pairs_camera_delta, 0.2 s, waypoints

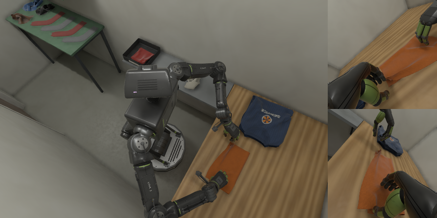R 329 433 1028, 11 38 92, 80 -58 14, 56, tips 15 11 124, 21 82 125, 4 82 126, -13 82 122, -28 85 109. L 432 189 1079, 9 50 86, -75 -54 39, 25, tips 15 -27 124, 21 -67 125, 4 -67 125, -12 -67 122, -28 -68 109. Base. Camera 1170, -4 -43 -90

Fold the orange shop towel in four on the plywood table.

R: position x=+0 y=+5 z=+9 rotation rx=-0.2 ry=-0.1 rz=-0.3 grip=+1 thumb thumb_x=+0 thumb_y=+0 thumb_z=+0 index index_x=+0 index_y=+0 index_z=+0 middle middle_x=+0 middle_y=+0 middle_z=+0 ring ring_x=+0 ring_y=+0 ring_z=+0 little little_x=+0 little_y=+0 little_z=+0 | L: position x=+0 y=+0 z=+0 grip=-1 thumb thumb_x=+0 thumb_y=+1 thumb_z=+0 index index_x=+0 index_y=+0 index_z=+0 middle middle_x=+0 middle_y=+0 middle_z=+0 ring ring_x=+0 ring_y=+0 ring_z=+0 little little_x=+0 little_y=+0 little_z=+0
